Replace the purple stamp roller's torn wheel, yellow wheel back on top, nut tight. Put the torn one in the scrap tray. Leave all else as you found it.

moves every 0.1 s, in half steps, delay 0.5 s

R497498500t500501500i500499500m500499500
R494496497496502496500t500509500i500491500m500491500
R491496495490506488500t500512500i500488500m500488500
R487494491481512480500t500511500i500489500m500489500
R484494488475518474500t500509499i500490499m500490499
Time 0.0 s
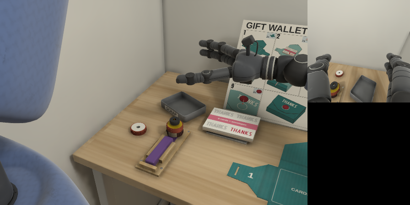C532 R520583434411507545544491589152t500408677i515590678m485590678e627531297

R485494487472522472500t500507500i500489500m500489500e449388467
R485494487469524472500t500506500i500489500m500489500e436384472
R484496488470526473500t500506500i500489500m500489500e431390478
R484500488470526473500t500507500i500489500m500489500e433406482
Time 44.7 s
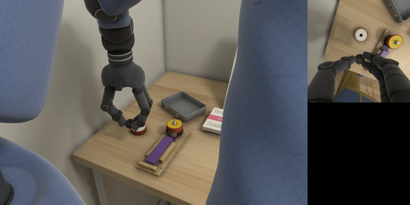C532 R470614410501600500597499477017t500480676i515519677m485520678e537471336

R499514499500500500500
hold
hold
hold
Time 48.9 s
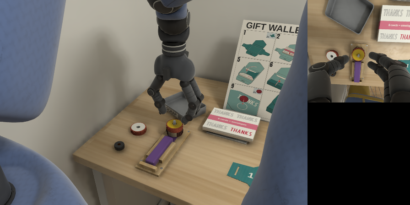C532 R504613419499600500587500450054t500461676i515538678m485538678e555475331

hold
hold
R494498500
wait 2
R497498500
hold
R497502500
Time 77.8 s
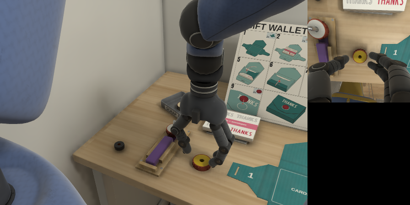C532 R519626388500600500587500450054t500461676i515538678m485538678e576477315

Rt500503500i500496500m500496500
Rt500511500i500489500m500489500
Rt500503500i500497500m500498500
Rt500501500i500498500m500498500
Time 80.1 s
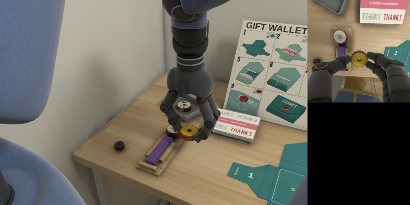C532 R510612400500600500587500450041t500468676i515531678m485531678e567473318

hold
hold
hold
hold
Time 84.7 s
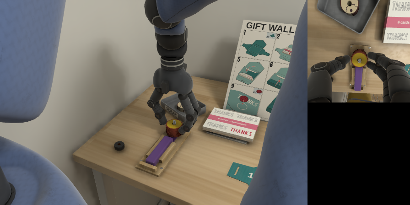C532 R503623419500600500587500450050t500463676i515536678m485536678e557481337

R497488500t500505500i500494500m500495500
R496464499
R483446495m500495500
R450450487t500505500i500494500m500495500
R416468480t500505500i500495500m500495500
R398486475t500501500i500498500m500499500e453490516
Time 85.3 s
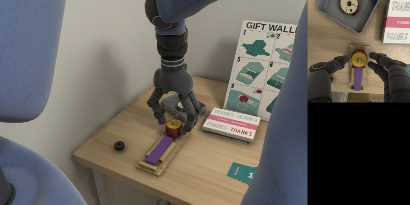C532 R503623419500600500587500450054t500461676i515538678m485538678e557481337

R394496474t500505499i500496499m500495499
R395500472t500501500i500499500m500499500
R400508473t500506499i500495499m500495499
R411530476t500500501i500500501m500500501
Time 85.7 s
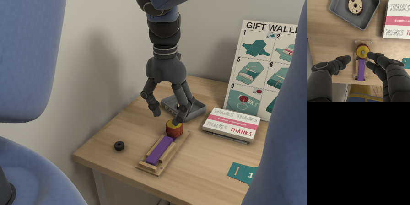C532 R497613417500600500587500450042t500467676i515531678m485531678e555477333

R430550482i500501500
R461552489i500502500m500501500e482526538
R486540495t500499500
R497520497
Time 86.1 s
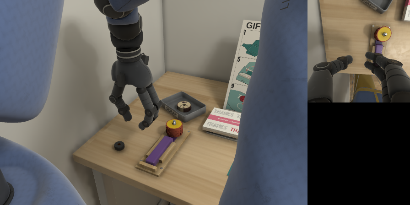C532 R474613411501600500587500450035t500471676i515528678m485528678e545475337

hold
hold
hold
hold
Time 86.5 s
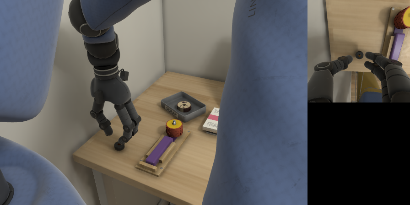C532 R463623408501600500586499450034t500471677i515528678m485528678e537479345

hold
hold
hold
hold
R500514500
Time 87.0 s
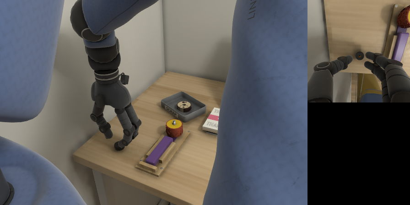C532 R462624408500600500587500450035t500471677i515528678m485528678e537480347

R500528500
R499530501
R499522501
R499510499
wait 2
Rt500504500i500496500m500497500
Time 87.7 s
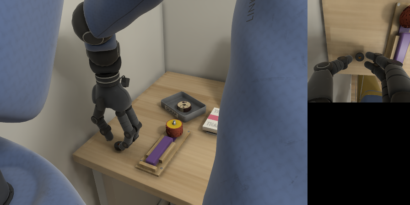C532 R463627408500600500587500450035t500471677i515528678m485528678e537482349

Rt500507500i500493500m500494500
Rt500504499i500498500m500498500
Rt500502500i500498500m500498500
Rt500505500i500495500m500496500
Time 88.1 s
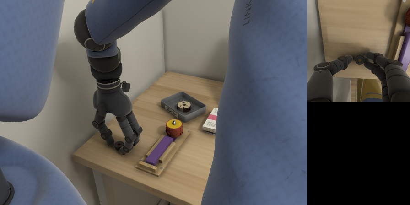C532 R463631409500600500587500450035t500471677i515528678m485528678e537484351

Rt500504500i500495500
Rt500504500i500495500m500496500
Rt500501500i500499500m500499500
Rt500505498i500497499m500497499
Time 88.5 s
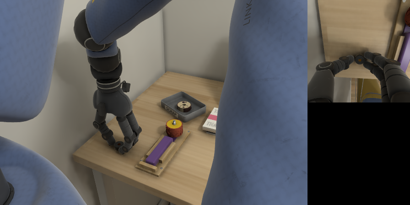C532 R463630409500600500587500450025t500476676i515524678m485524678e537484351

Rt500510496i500493497m500494497
Rt500512495i500492497m500492497
Ri500492497
Ri500492497m500492498
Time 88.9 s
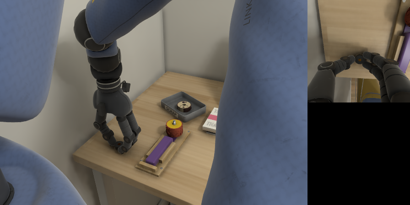C532 R463630408500600500587500450020t500478677i515520678m485521678e537484351

Rt500510497
hold
R499494499
R499468499500496500500
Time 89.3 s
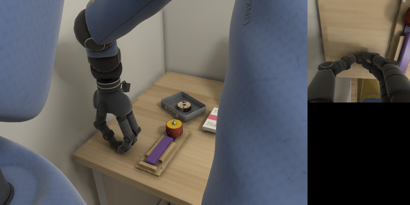C532 R463630409500600500587500450017t500480676i515520678m485520677e537484351

R503436500501488499500
R526416504501466499500e503450440
R551418506500444500500e510446430
R581444512499430501500e521456435
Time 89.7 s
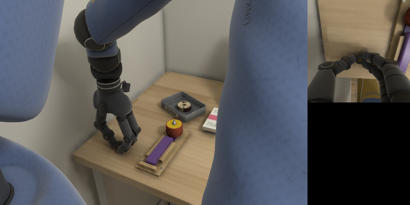C532 R463630408500600500587500450017t500480676i515520678m485520678e537484351

R601476514499424499500
R613494516499420499500
R610496516500420500500
R608496515500424500500
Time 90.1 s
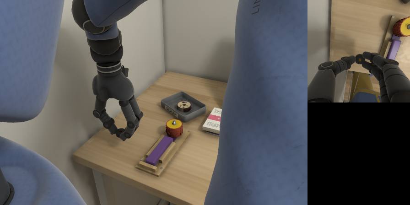C532 R466617409500600501594500466017t500480676i515520678m485520678e538477343

R600498512501428499500
R565502508500440497500e494488486
R529502504500456497500e484492496
R506500503500476497500e486496501
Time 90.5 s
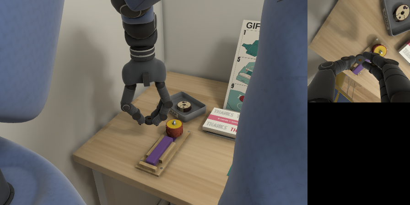C532 R488612412500600500598500522017t500480676i515520678m485520678e542469331

hold
hold
hold
hold
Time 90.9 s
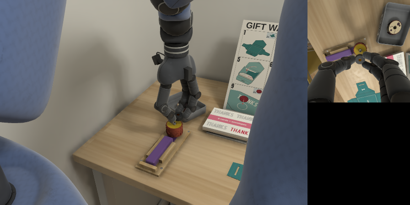C532 R506613415500600500576500565017t500480676i515520678m485520678e546467325

hold
hold
hold
hold
hold
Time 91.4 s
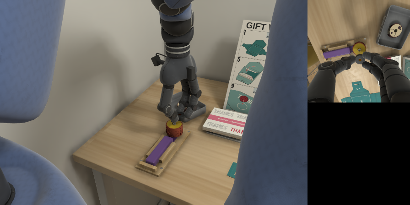C532 R507613415501600500572500570017t500480676i515520678m485520678e544466324

hold
R494498500
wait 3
R486502509
R477506517
R477512517500500500500
R486512509
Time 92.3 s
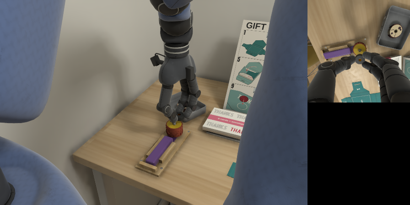C532 R506613415501600500572500570017t500480676i515520678m485520678e543466325

R494506503
R497500500
hold
hold
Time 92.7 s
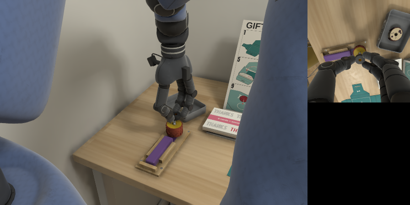C532 R503614417501600500572500570017t500480676i515520678m485520678e542467327

hold
R497500500
R497502500
R497504500
R496506499
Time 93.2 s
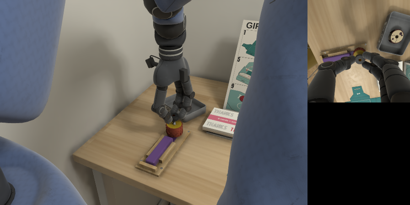C532 R503615418500600500572500570017t500480676i515520678m485520678e542468329

R497506497
R499508499
hold
hold
R501494496
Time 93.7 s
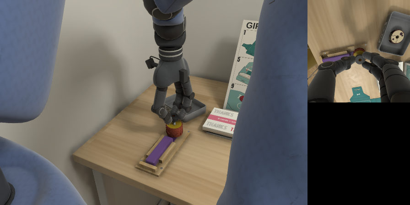C532 R502616418500600500572500570017t500480676i515520678m485520678e542468329

R504484493499500501500
R512480484
R517482478
R512488484
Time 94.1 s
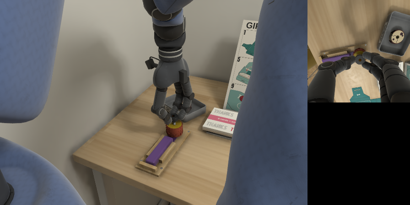C532 R502616418500600500572500570017t500480676i515519677m485520677e542469330

hold
hold
hold
hold
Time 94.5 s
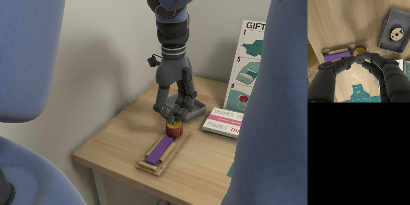C532 R505614416500600500572500570017t500480676i515520677m485520678e543467327

hold
hold
hold
hold
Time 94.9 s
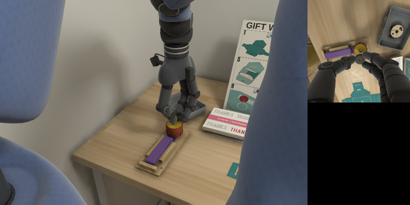C532 R506613415500600500572501570017t500480676i515520677m485520678e545466325

R491502510
R482506519e484508521
R482508516
R488508510
R494506503
R497502500
hold
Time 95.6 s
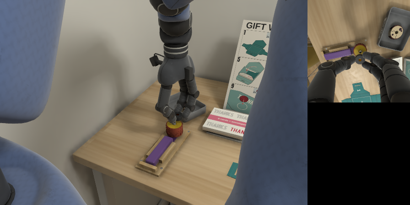C532 R505613416500600500572501570017t500480676i515520677m485520678e544467326

hold
hold
R497500500
R497504500
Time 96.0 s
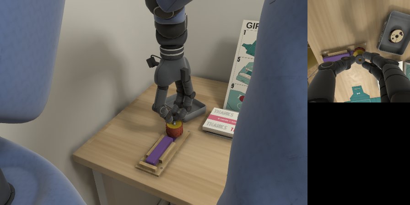C532 R503615418500600499572501570017t500480676i515520677m485520678e542468329

R499506499
R499506499
R496504499
R496504499
hold
R499500499
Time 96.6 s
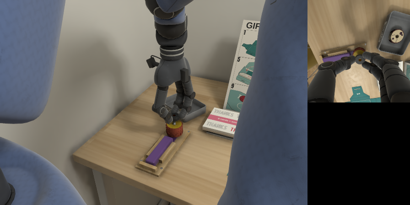C532 R503616418500600500572500570017t500480676i515520677m485520678e542468329

hold
hold
R497498500
R497498500500502500500
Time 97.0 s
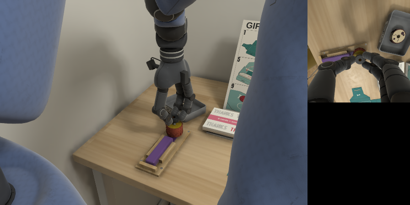C532 R503617418500600500572500570017t500480676i515520677m485520678e542469330

R497498500500516500500
R496500502500532500500
R496500502500552500500
R496500502501570499500
R496500504500586497500e530522514
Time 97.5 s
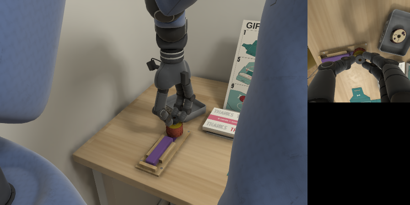C532 R503618418500600500572501570017t500480676i515520677m485520678e542469330

R496500504499598499500
R496500504500602500500e538530518
R499500504500604500500
R499500504500604500500
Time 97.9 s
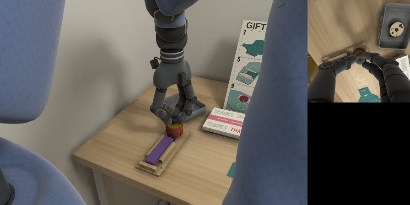C532 R503618418499600500586501552017t500481676i515520677m485520678e546471331

R499500504500602500500e536532517
R500500503499604499500
R500500503499604499500
R499500501499602499500e533534514
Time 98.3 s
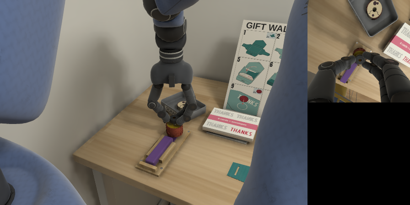C532 R503618419500600500599500486017t500481676i515520677m485520678e553476333

R500500500500602500500
R500500500500600497500
R500500500499600499500e526530516
R500500500499600499500
